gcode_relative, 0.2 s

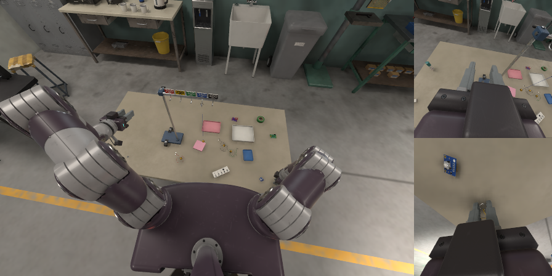R 307 -444 772, 0 0 -100, 87 -49 0, 17. L 471 429 1219, 91 -9 -40, -10 -100 0, 36. Base. Camera 8 5 1793, 51 3 -86, 6 -100 0

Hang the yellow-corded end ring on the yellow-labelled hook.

T1 G91 G1 X-0.4 Y-0.7 Z2.9 A0.0 B0.0 C0.0 S10.7
